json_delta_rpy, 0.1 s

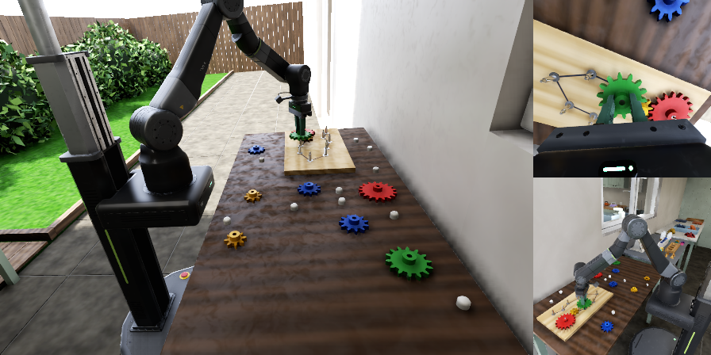R 497 358 88, 0 0 -100, -42 91 0, 26. Base. Camera 441 -816 490, -8 89 -46, 100 4 -8

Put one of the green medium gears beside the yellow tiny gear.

{"arm": {"position": {"x": 0.0, "y": 0.3, "z": -7.0}, "grip": 0.00}}
